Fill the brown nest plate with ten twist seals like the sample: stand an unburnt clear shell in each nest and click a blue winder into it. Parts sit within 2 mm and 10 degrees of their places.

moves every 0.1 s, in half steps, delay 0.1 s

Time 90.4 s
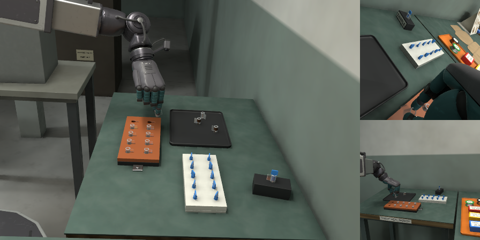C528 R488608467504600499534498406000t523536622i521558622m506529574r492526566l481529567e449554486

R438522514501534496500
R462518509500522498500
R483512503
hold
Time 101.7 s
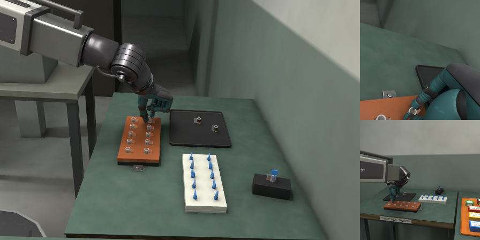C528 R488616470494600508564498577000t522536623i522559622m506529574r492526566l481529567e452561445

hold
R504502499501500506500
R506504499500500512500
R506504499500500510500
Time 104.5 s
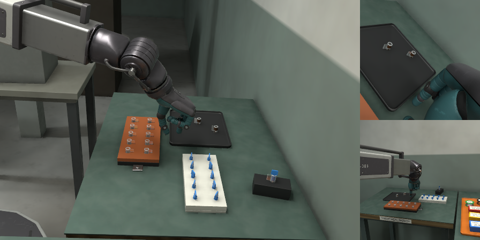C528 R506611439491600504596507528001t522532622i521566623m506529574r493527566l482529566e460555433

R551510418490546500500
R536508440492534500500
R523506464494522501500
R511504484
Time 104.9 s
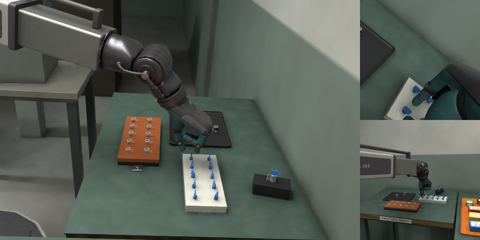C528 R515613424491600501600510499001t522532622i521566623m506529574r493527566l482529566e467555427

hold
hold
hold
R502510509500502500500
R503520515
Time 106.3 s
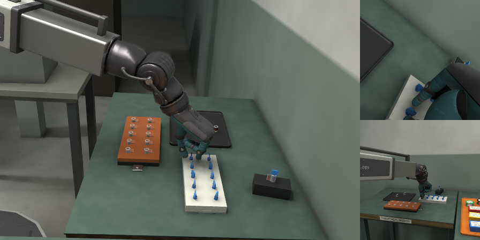C528 R516617425490600500599510495000t521533623i521564623m506529574r493527566l482529566e469559429

Rt500504499i500497500
Rt500504499
Rt500504499i500497499
hold
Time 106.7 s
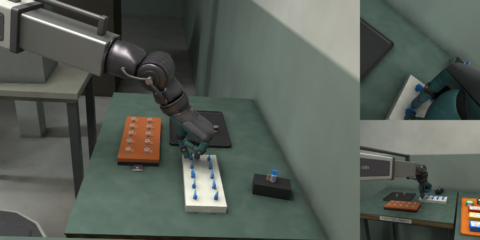C528 R516617425490600500599510495000t521537622i521561622m506529574r493527566l482529566e469559429

Rt500503500i500497500
Ri500497499
Rt500501500
Ri500497499
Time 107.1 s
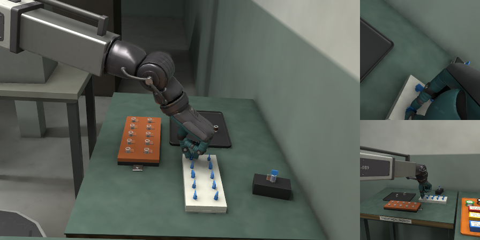C528 R516617425490600500599510495000t521540622i521557621m506529574r493527566l482529566e469559429

Rt500499500i500497499
R502494500
R502484500t501500500i500497499
R500474500t501502499
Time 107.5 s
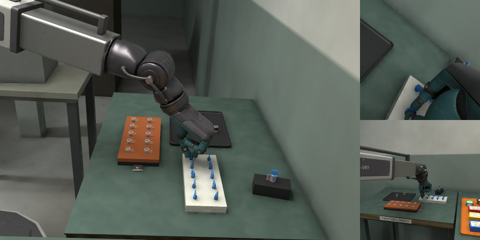C528 R516616425490600500599510495000t521538622i521555621m506529574r493527566l482529566e469559429

R500468500t501503499i499497499
R495474507500506500500t501504499
R485486515500514500500t501504499
R467490534500532500500
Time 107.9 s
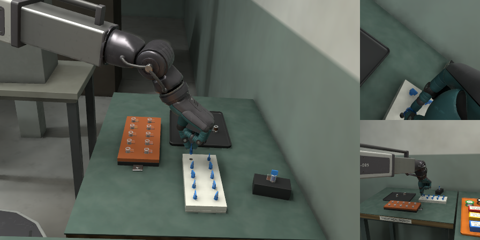C528 R515611426491600500599509492000t522539622i521554620m506529574r493527566l482529566e468554429

R448488555500548500500i500497499
R433488571500562500500
R425488579500570502500
R423490583500572502500
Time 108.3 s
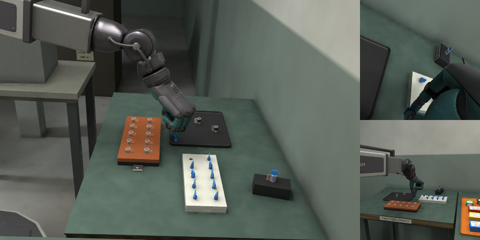C528 R503608438492600504589509456000t522539622i521555621m506529574r493527566l482529566e458552444

R423492583500574502500
R423496583500574502500
R423498583500574502500
R428502578500568502500
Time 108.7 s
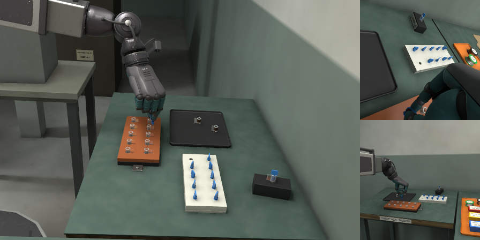C528 R487606455496600507554508416000t522539622i521555621m506529574r493527566l482529566e447550468

R438504569499560504500
R455504552499546504500
R471504535499530504500
R484502517501516504500
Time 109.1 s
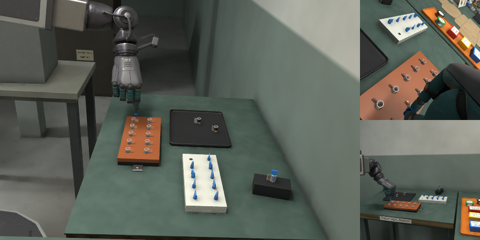C528 R475607468499600507518507402000t522539622i521555621m506529574r493527566l482529566e443550484

R495502507
hold
hold
R502510498504500499500
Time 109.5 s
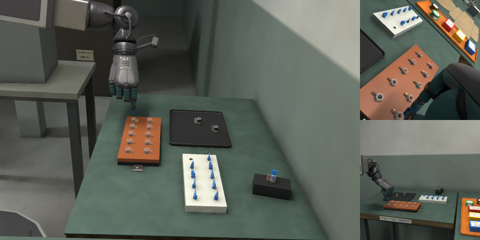C528 R474607470498600508513508401000t522539622i521555621m506529574r493527566l482529566e443550487

R502518498509502496500
R502518498509502498500
R500516498
R502514498
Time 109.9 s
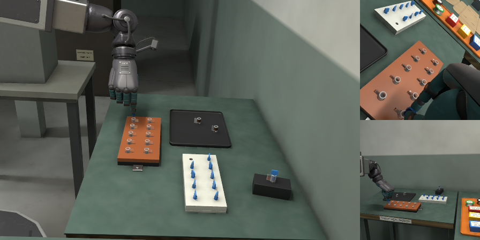C528 R474610470500599513512512402000t522539622i521555621m506529574r493527566l482529566e443552485

R502514500
R502514500
R500514500
R500512498
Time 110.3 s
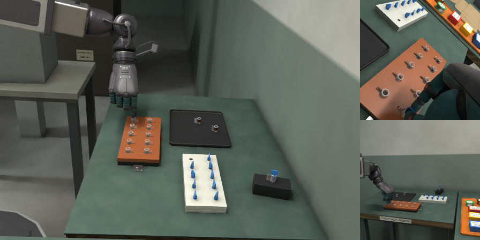C528 R474613470500599513512512402000t522539622i521555621m506529574r493527566l482529566e443554485

R502510498
hold
hold
hold
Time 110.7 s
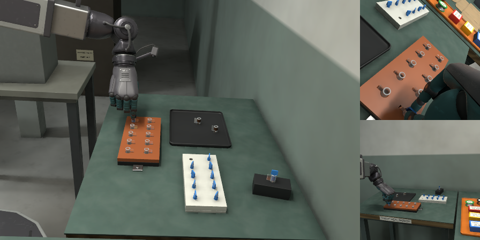C528 R474615470500599513512512402000t522539622i521555621m506529574r493527566l482529566e443556485

hold
hold
R500500498
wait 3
Rt503498500i500503501
Rt503499499
Rt503499499
Rt501498500i500503501
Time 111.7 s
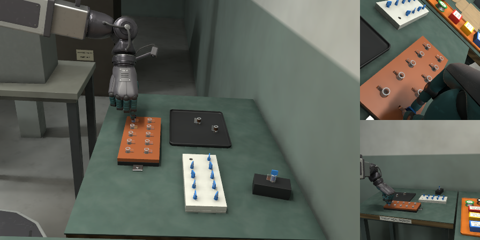C528 R474615470500599513512512402000t524538622i521556621m506529574r493527566l482529566e443556485

Rt498496501
Rt497496501
Ri500502501
Rt498499500
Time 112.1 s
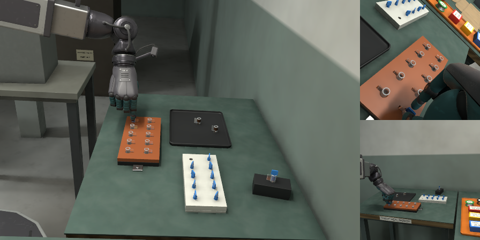C528 R474615470500599513512512402000t523535622i521559622m506529574r493527566l482529566e443556485

hold
hold
R502488500
R503478496500498500500
R511476488500492500500
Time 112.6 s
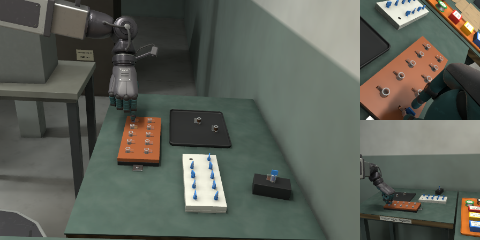C528 R474614470500599513512512402000t522535622i521561622m506529574r493527566l482529566e443555485

R521480474500484500500
R541486447498468500500
R558490424498452500500
R569492408498442500500
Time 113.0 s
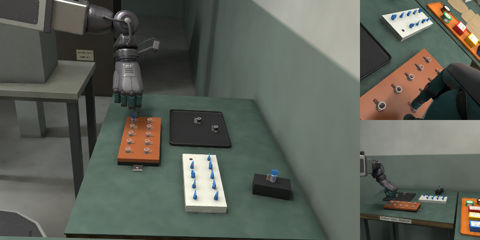C528 R478609464498599512525512404000t522535622i521561622m506529574r493527566l482529566e444552479

R574494400498438498500
R578498395498436498500
R580500395496436497500
R581502398497436495500
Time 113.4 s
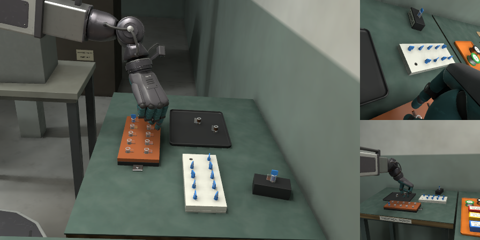C528 R493608443492599510564512424000t522535622i521561622m506529574r493527566l482529566e451551458

R579504399497436495500
R571510406497442495500
R561516418499450496500
R544520443499464496500
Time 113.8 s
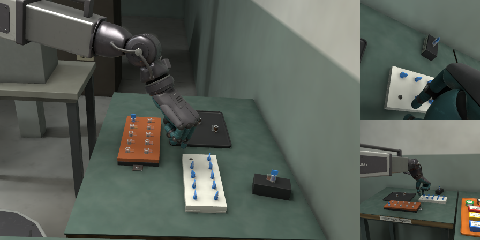C528 R509609422490599504591511460000t522535622i521561622m506529574r493527566l482529566e462552433

R527516465498478498500
R513510484
hold
hold
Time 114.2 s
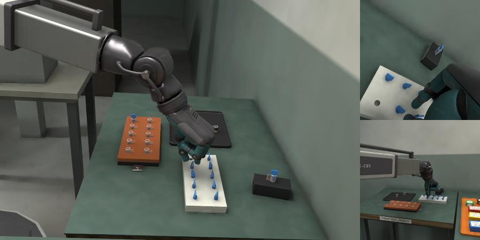C528 R515613413490600502597510477000t522535622i521561622m506529574r493527566l482529566e468555422

hold
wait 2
R502500502500498500500
hold
hold
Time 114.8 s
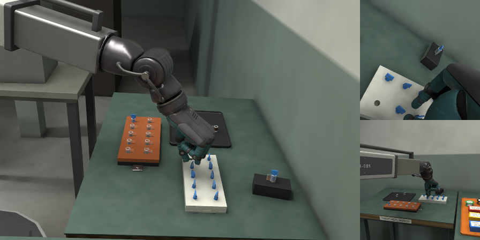C528 R515613414491600502597509478000t522535622i521561622m506529574r493527566l482529566e468556422

hold
R504512509500502500500
R505522515500504500500
R504522513
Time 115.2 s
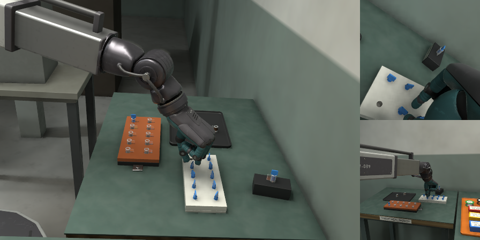C528 R515614415491600502597509477000t522535622i521561622m506529574r493527566l482529566e468556423

R503514505
R502508500
hold
hold
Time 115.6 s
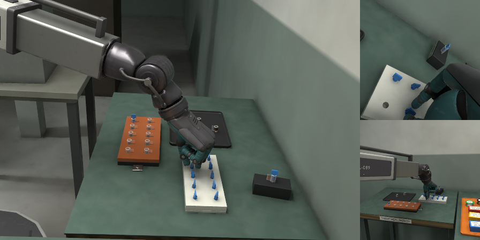C528 R516617416491600502597509476000t522535622i521561622m506529574r493527566l482529566e469559425

hold
Rt500502500i500497499
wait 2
Rt500502500i500497499
Rt500502500
Rt500502500
Rt500502500i500497499
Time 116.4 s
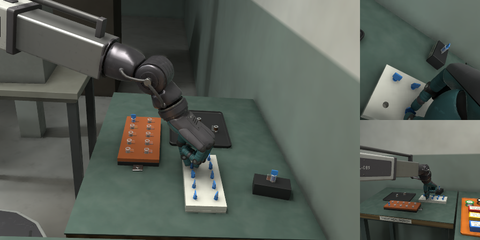C528 R516617416491600502597509476000t522537622i521556621m506529574r493527566l482529566e469559425

hold
hold
R502492502t500502500i500497499
R502482502t501503500
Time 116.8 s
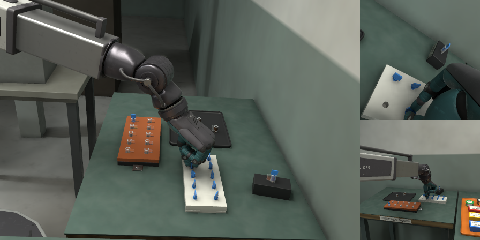C528 R516617416491600502597509476000t522538622i521555620m506529574r493527566l482529566e469559425

R500472500t501504499
R500464502t501503499i500497499
R494456511500506500500t501501499
R487452526500516500500
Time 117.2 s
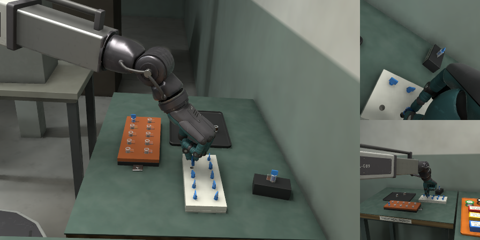C528 R516612416491600502597509476000t522539623i521554620m506529574r493527566l482529566e468555425

R472466550500532500500
R460482572500546500500
R450492588500556500500
R444496597500560502500
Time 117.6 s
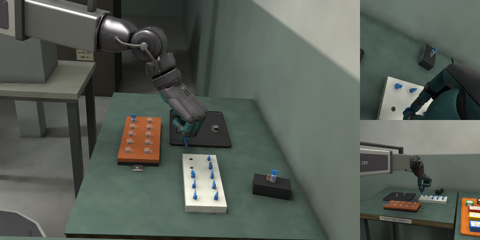C528 R510604426492600504589509456000t523538623i521554620m506529574r493527566l482529566e463548437

R444500599500562502500
R444502601500564502500
R444504601500564502500
R446506599500562502500
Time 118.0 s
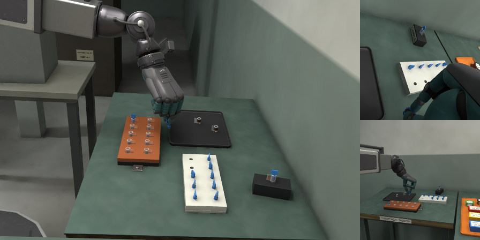C528 R498603446495600507561508421000t523538623i521554620m506529574r493527566l482529566e456548462

R452512590500556502500
R458516577502548502500
R470516557502536502500
R483512535501522504500
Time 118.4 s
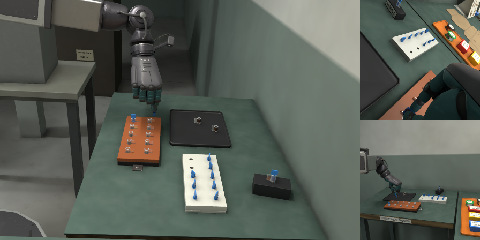C528 R488605465499600507524507403000t523538623i521554620m506529574r493527566l482529566e453549483

R493508517501510504500
hold
hold
hold
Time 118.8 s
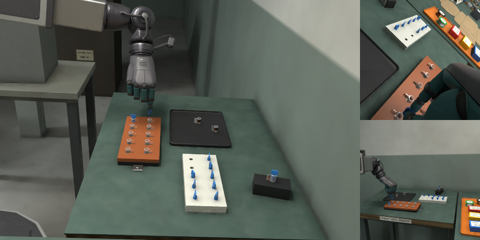C528 R485607470499600508514508401000t523538623i521554620m506529574r493527566l482529566e454550487

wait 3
R501500496
hold
hold
R502502500
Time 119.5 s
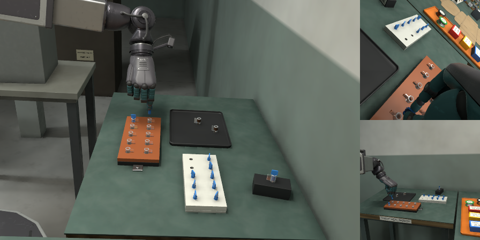C528 R485607470498600508514508401000t523538623i521554620m506529574r493527566l482529566e454550487

R502502500502500498500
R502510498511496498500
R501518496519492496500
R501520496515492497500
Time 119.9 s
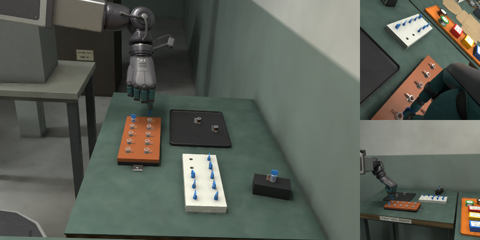C528 R485608470499599511515511402000t523538623i521554620m506529574r493527566l482529566e454551486

R500514498
R500512498
R500514498502500500500
R502516498
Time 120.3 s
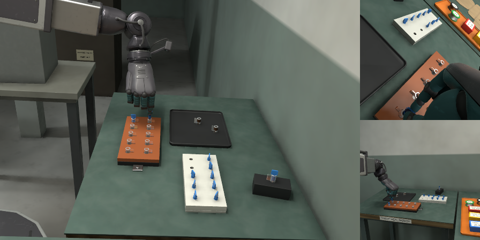C528 R485611470500598517519517403000t523538623i521554620m506529574r493527566l482529566e452553482

R502516500
R502512500
R500508500
hold
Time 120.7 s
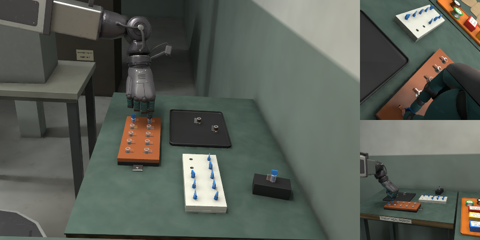C528 R485614470500598518519518403000t523538623i521554620m506529574r493527566l482529566e452555482

hold
hold
Rt502498500i500503501
hold
Rt503499499
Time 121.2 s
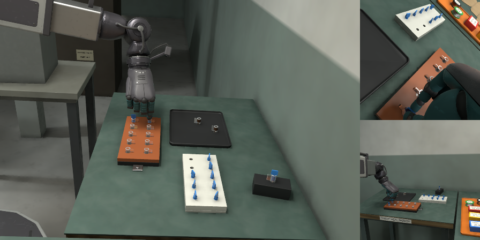C528 R485615470500598518519518403000t523538623i521554620m506529574r493527566l482529566e452555482

Rt500498500i500503501
Rt498498500i500502500
Rt497498500i499500500
Rt497499500
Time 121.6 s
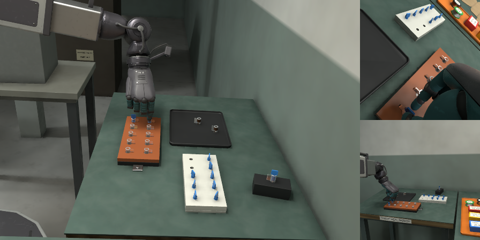C528 R485615470500598518519518403000t524535622i521558621m506529574r493527566l482529566e452555482

Ri500499500
Ri500499500
Ri500499500
hold
Ri500501500
Ri500502501
R502490500
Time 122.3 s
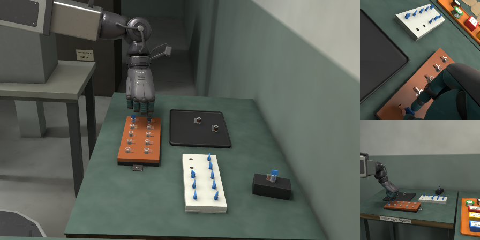C528 R485615470500598518519518403000t522534622i521557621m506529574r493527566l482529566e452555482

R502478498500498500500i501500500
R510476490498492500500i500502501
R521482476498482500500
R541486455498464500500i500501500
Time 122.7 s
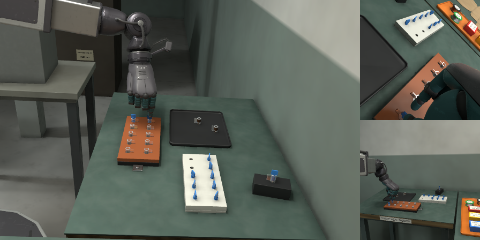C528 R486611468499598517523517404000t522534622i521559622m506529574r493527566l482529566e452552481

R559490436496448499500i500502500
R572492424496436499500i500501500
R577494417494430497500i500499500
R578496413495428495500i500499500
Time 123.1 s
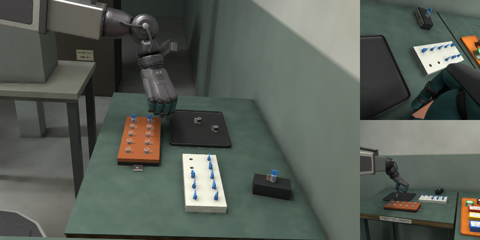C528 R499608455492599514558516420000t522534622i521561622m506529574r493527566l482529566e457551469

R578500413495428495500
R580502414495428495500i500501500
R578506415495430493500i500502500
R572512422497436493500
